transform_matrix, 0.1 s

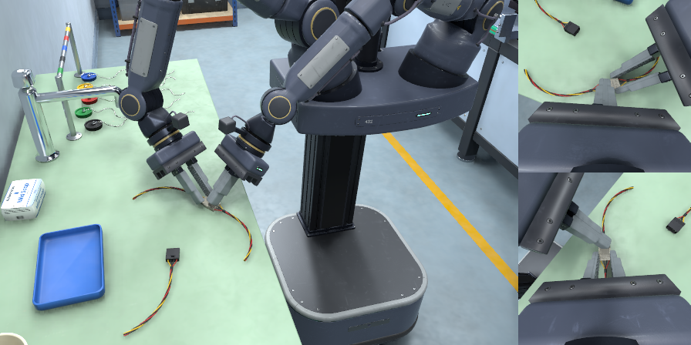R 270 -479 19, 54 42 -73, 62 -78 1, 20. L 294 -458 24, 20 -63 -75, -95 -31 0, 0. Camera 1033 -555 641, -78 20 -60, 25 97 0
right matrix: 0.570 0.622 0.537 0.270 0.459 -0.783 0.420 -0.479 0.681 0.008 -0.732 0.019; gripper: 0.020
left matrix: 0.231 -0.952 0.202 0.294 -0.713 -0.307 -0.631 -0.458 0.662 0.002 -0.749 0.024; gripper: 0.000

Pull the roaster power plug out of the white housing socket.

right matrix: 0.574 0.622 0.532 0.261 0.459 -0.783 0.420 -0.485 0.678 0.003 -0.735 0.019; gripper: 0.000
left matrix: 0.238 -0.952 0.194 0.292 -0.741 -0.307 -0.597 -0.453 0.628 -0.002 -0.778 -0.004
